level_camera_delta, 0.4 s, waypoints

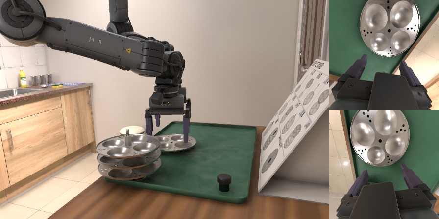R 0 245 720, -1 100 0, 99 1 -11, 94. L 20 245 878, 0 100 1, -99 0 11, 94. Base. Camera 308, -1 22 98, 100 4 0

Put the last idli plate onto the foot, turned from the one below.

R501533501500500500500 L500533497500500500500 B500500500
